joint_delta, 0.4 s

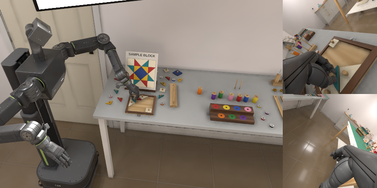R joints 102 114 -88 118 -98 69 -164, 356 -522 220, 0 0 -100, 98 -21 0, 81, tips 13 -10 103, 18 89 104, 3 90 105, -11 90 102, -24 88 86. L joints 94 42 -119 98 49 -41 68, 581 161 38, 1 0 -100, -97 22 -1, 5, tips 13 -30 104, 20 -46 105, 5 -48 106, -9 -35 49, -18 -34 45. Torso joints 734. Base. Camera 845 -1132 1200, -12 75 -65, 99 15 -1

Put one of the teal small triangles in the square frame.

Rt500500500 L488503501501483503509495t500494498i499502499m500504498r500500500l500500501 B500500500
